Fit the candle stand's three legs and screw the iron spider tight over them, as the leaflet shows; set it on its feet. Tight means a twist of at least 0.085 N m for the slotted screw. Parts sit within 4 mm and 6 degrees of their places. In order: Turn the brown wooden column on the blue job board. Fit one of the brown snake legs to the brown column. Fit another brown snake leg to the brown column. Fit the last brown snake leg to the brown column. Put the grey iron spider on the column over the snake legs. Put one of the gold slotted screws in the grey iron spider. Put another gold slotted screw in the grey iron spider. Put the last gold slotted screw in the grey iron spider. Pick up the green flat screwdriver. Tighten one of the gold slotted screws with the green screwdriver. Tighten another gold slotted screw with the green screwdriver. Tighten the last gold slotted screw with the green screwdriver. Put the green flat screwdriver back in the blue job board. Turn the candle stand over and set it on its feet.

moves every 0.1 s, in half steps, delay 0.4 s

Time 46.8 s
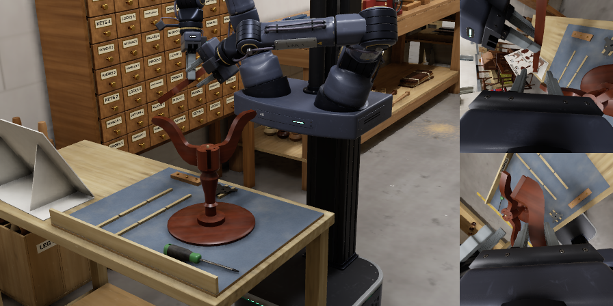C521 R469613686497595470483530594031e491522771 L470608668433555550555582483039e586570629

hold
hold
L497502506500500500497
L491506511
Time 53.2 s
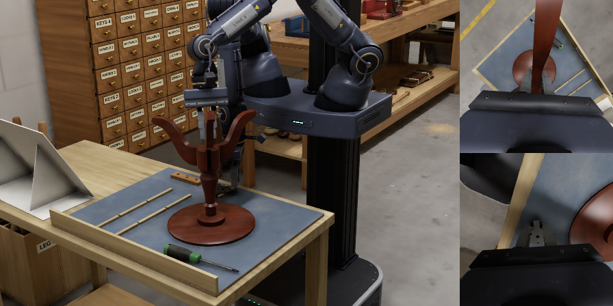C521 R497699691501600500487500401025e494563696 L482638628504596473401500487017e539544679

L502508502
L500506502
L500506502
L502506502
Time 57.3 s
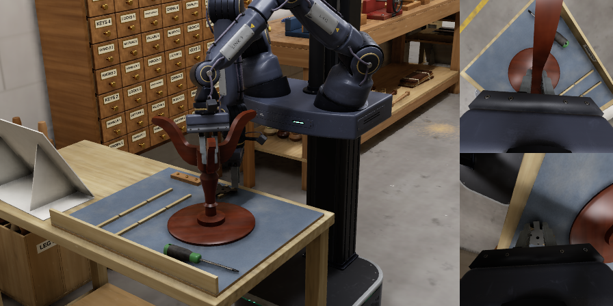C521 R498701691501600500487500401025e495564696 L482656628503596473401499488017e533551677

R502510502
R502506502
R500502502
R500502502500500500475 L500502502500500500517
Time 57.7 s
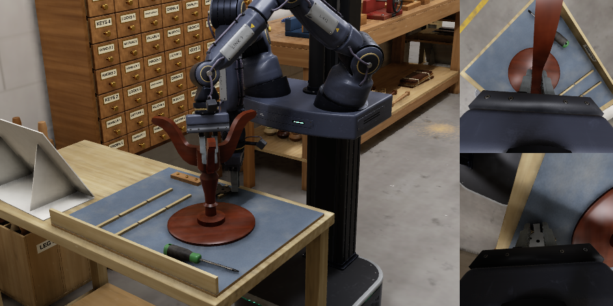C521 R497704691501600500487500401025e496567694 L482656628503596473401499488017e533551677

hold
hold
hold
hold
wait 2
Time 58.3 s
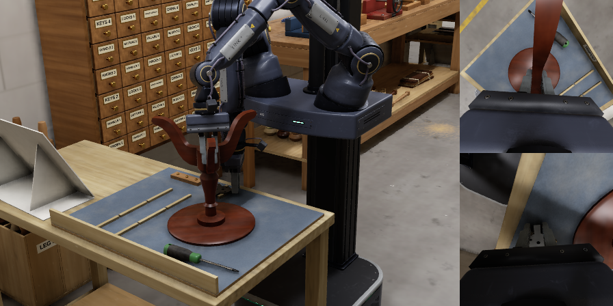C521 R498705691500600500488500401025e497568693 L482656628503596473401499488017e533552677

hold
R500484500 L502484502
R500464500 L502468504
R502444502500504500500 L501440506
R502430502500510500500 L501416508
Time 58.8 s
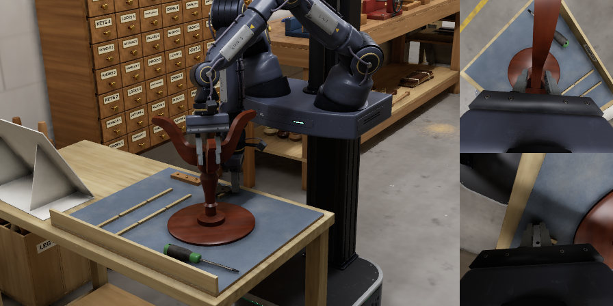C521 R497705692500600500487500401013e497568693 L482656628503596473401499488034e533552677

R502408502500520500500 L505398506
R502386500500528500500 L514396505500502500500
R502372502500532500500e473404604 L536416497504508496500
R500362502502536500500 L561438489506516495500
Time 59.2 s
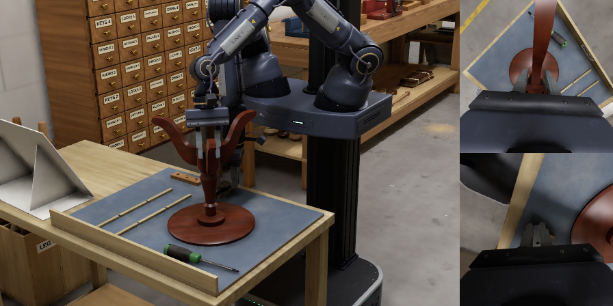C521 R497699691501600500486500401013e494562697 L482650629503596473401499488034e535548678

R502358500502538500500 L590462478508522495500
R502360500502536500500 L609480473510528495500
R502358500500536500500 L617488470512530495500
R502356498500538500500 L621488468512530495500
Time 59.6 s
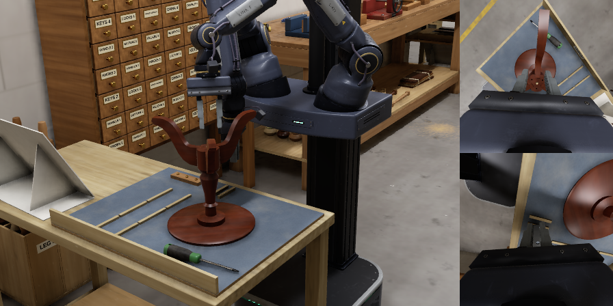C521 R497676692500600499468500405013e488543714 L485630630503596474400500490034e545539680

R499376486500536500500 L617488470510530495500
R493398463502536500500 L619488470510530495500
R484434428502538500500 L621488468512532495500
R477468396500538500500 L621488468512532497500
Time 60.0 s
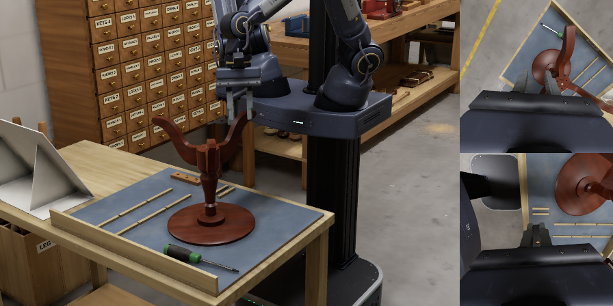C521 R497646691500600499444500417013e487527741 L506624624501598480401503510034e563531675

R473494373500538500500 L619488468512532497500
R471506365500538500500 L617488470510530497500
R470510363498536500500 L609488473510528499500
R470510363498536502500 L598490476510526499500
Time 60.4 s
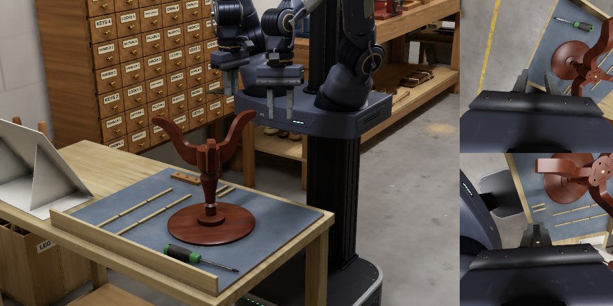C521 R496625684500600500424500435013e489524750 L531622617501599488405504532034e582527672

R469510365498536502500 L572492482506520499500
R471510371498536500500 L545494490504512498500
R473510391498530500500 L520496498
R481510420498522502500 L506498503500502500500
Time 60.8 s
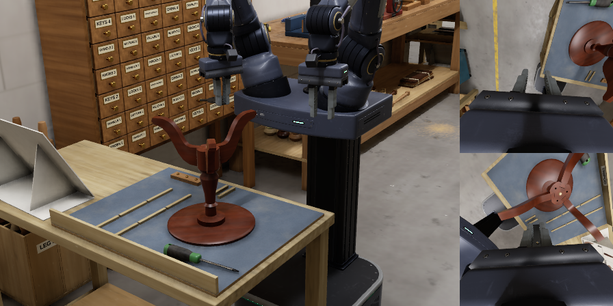C521 R490625656501600501409501458013e490533727 L556619611500600496415502552034e596526671

R490520457498512502500
R495528486
R498524498
R498512502
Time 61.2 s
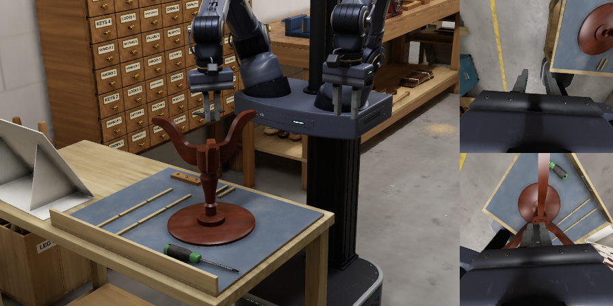C521 R484627629501600501402501481013e492551705 L567619608500600500421500561034e599527671

R500502502 L500498502
hold
hold
R500498504
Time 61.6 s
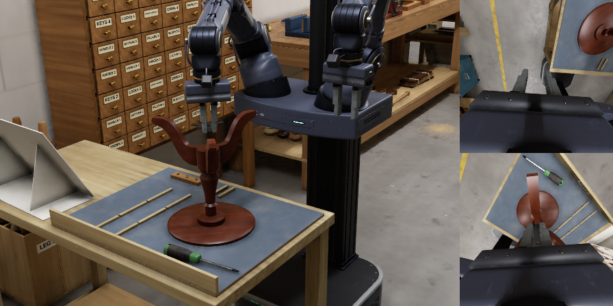C521 R483632623500600500401500487013e493558700 L567619608500600500421500561034e600527671

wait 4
R497498506 L497498506
hold
hold
hold
R499504506
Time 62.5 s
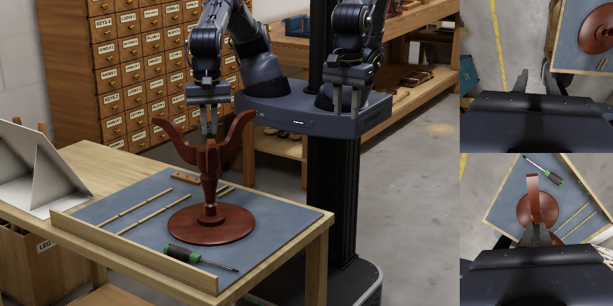C521 R483633623500600500401500487013e493558700 L567619608500600500421500561034e600527671

R499512512
R496524518
R496534524
R496540528500502500500
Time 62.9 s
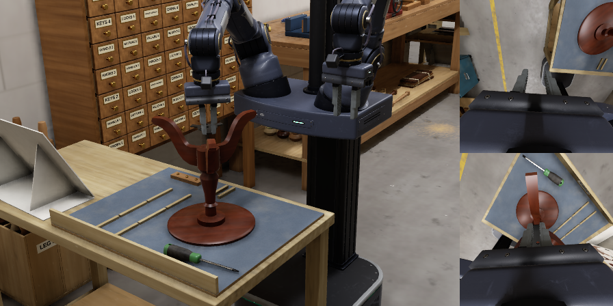C521 R483633623500600500401500487013e493558700 L567619608500600500421500561034e600526671

R495540530
R496532524
R496526518
R499516510
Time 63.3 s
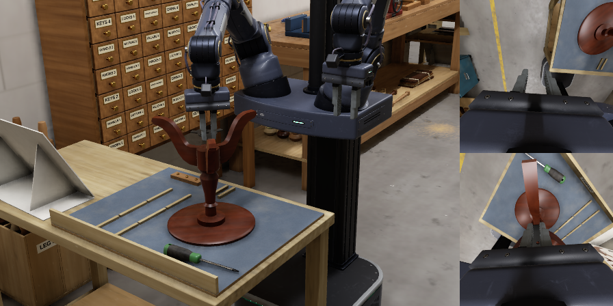C521 R482639627500600500401500487013e492556701 L567619608500600500421500561034e600526671

R499510506
R500504504
R500502504
hold
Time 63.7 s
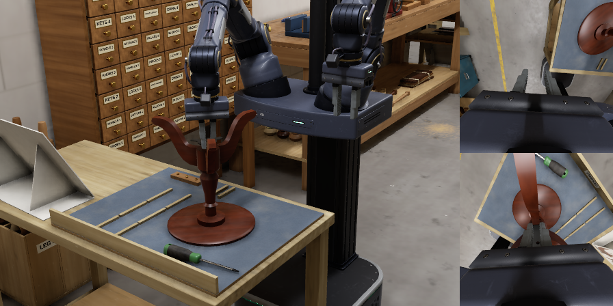C521 R481646630500600500401500487013e490555702 L567619608500600500421500561034e600526671

hold
hold
hold
R500500502
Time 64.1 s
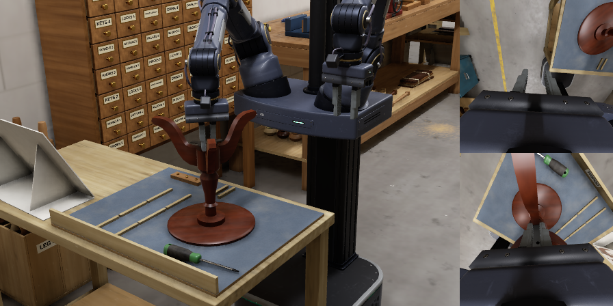C521 R481647631500600500401500487013e490556702 L567619608500600500421500561034e600526671

R500502502
R500502502
R500504502
R500504504
R500504504
R498506504
R500498504
